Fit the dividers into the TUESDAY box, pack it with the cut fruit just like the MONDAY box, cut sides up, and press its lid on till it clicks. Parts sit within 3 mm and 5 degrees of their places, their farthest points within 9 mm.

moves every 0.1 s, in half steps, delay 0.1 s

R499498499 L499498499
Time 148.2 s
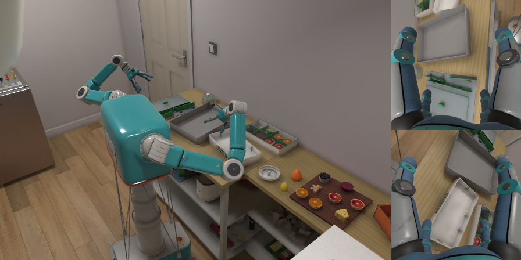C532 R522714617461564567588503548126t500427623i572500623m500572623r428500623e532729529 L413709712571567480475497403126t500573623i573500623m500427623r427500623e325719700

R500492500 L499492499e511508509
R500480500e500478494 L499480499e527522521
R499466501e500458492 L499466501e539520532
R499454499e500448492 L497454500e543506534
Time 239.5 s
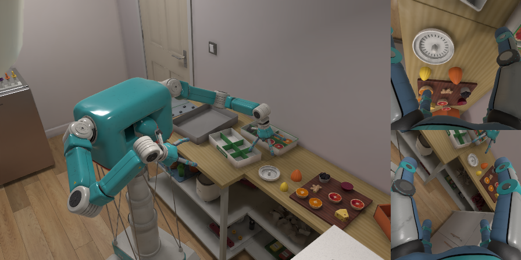C532 R479688498546564562578503438126t500427623i572500623m500572623r428500623e400699453 L590754597522597491489511599126t500573623i596500608m500427623r404500609e528711662

B528483446
B526481451
B523479457
B520476465
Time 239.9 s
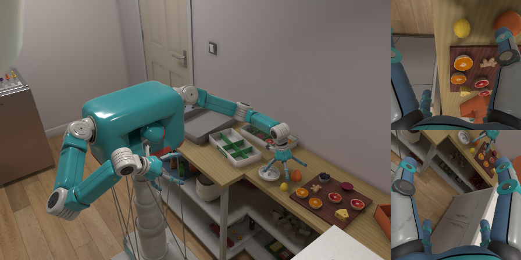C532 R468688475560564548561503421126t500427623i572500623m500572623r428500623e379699451 L600754544519597487513511598126t500573623i596500608m500427623r404500609e559711617

B517474474
B514473483
L500496504 B510471493
B506470504
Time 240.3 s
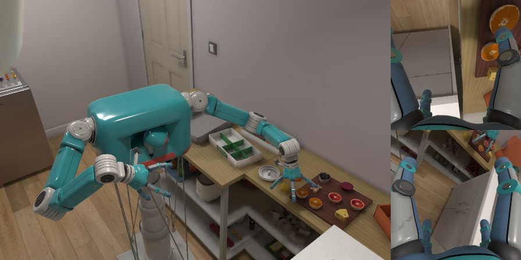C532 R462688465565564541551503414126t500427623i572500623m500572623r428500623e371699452 L601754519517597485525511596126t500573623i596500608m500427623r404500609e567711598

L498496508
hold
R500496504
hold
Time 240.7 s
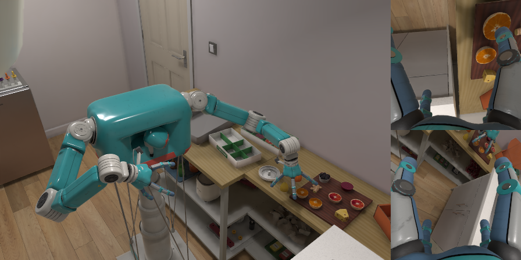C532 R465688467564564543554503416126t500427623i572500623m500572623r428500623e374698450 L602754525518597485521511597126t500573623i596500608m500427623r404500609e566711601

hold
hold
hold
R498498502
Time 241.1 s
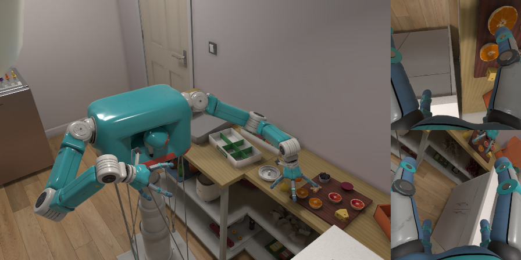C532 R463688466564564542553503415126t500427623i572500623m500572623r428500623e372698451 L601754523517597485523511597126t500573623i596500608m500427623r404500609e567711599

hold
hold
B501500501
B506500505
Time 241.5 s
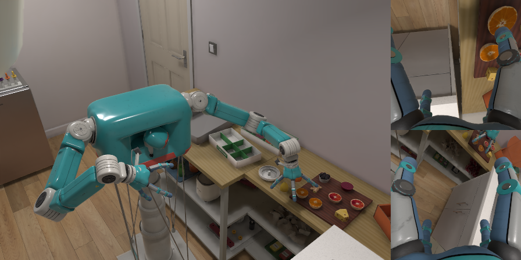C532 R464688466564564542553503415126t500427623i572500623m500572623r428500623e372698451 L601754522517597485523511597126t500573623i596500608m500427623r404500609e567711599

B516500514
B526500527
L504502498 B534501542
B542503552
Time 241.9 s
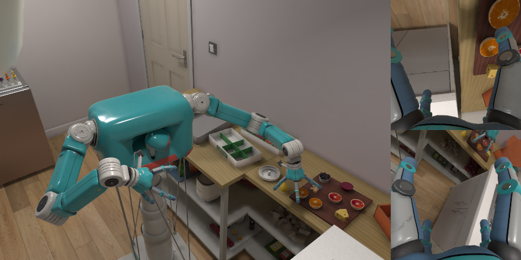C532 R472688459563564545556503417126t500427623i572500623m500572623r428500623e381699441 L607754520518597485520511597126t500573623i596500608m500427623r404500609e571711596

R502498502 L502498504 B550505557
B557507557
B562508558
B566509558
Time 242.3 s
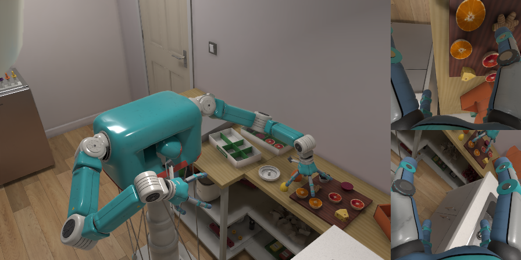C532 R498688449555564554568503426126t500427623i572500623m500572623r428500623e406699421 L623754531520597488504511599126t500573623i596500608m500427623r404500609e574711598

R500496502 B569511552
B569512544
B569512541
B568513539
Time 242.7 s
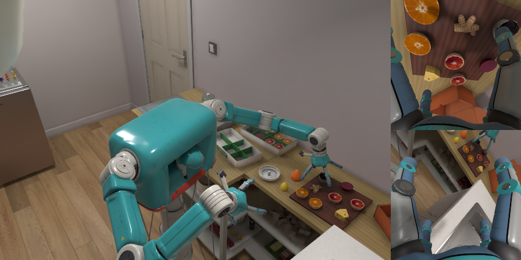C532 R538688440543564564582503443126t500427623i572500623m500572623r428500623e454698393 L642754546522597493483511598126t500573623i596500608m500427623r404500609e580711603

B565514535
B561515531
B556516526
B550517520
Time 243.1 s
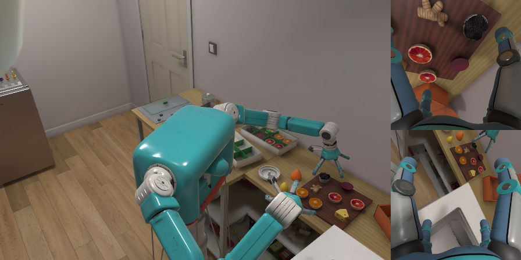C532 R573688437531564571590503457126t500427623i572500623m500572623r428500623e499698376 L658754559523597497467511594126t500573623i596500608m500427623r404500609e587711605

L497496501 B544518513
R494496501 L497496498 B536519505
R494496501 L497496500 B527519498
L496494502 B518520490
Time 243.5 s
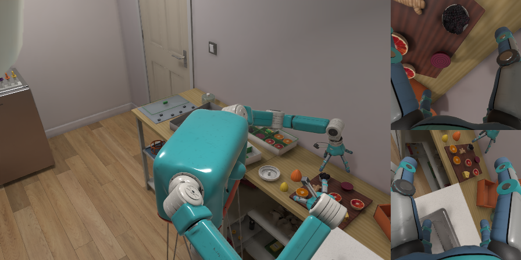C532 R596688437523564574594503467126t500427623i572500623m500572623r428500623e533698369 L667755568523597499457511590126t500573623i596500608m500427623r404500609e592711606

hold
R494496501
L497496498
hold
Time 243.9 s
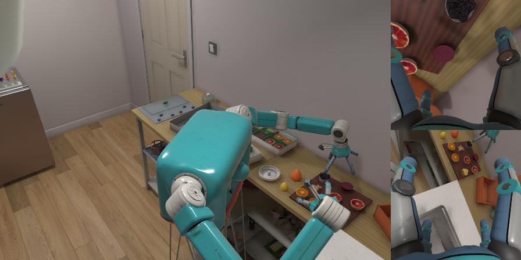C532 R594688434526564573593503464126t500427623i572500623m500572623r428500623e530698367 L670754562523597498460511591126t500573623i596500608m500427623r404500609e597711603

hold
R499498502
hold
hold
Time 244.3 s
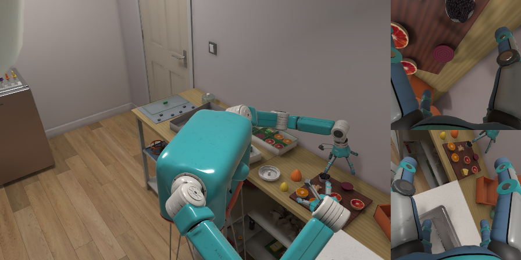C532 R594688434526564573593503464126t500427623i572500623m500572623r428500623e530698367 L671754562523597498460511591126t500573623i596500608m500427623r404500609e597711603

hold
L500498493504510495500t500493500m500507500 B500500500
L502498487506524492500t500488500m500512500
L503500480511538488500t500488500
